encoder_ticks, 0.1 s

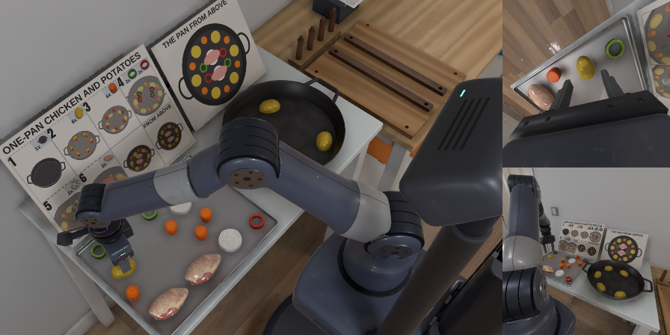R joints -40 55 62 0 62 -37, 495 368 930, 0 1 -100, 97 -23 0, 56. Torso joints 548. Base. Camera -67 578 2072, 36 -43 -83, -75 -66 1
1592,2679,2753,2051,2757,1627,56,548,0,0,2048

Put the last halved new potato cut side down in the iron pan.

1592,2683,2753,2051,2751,1628,56,548,0,0,2048
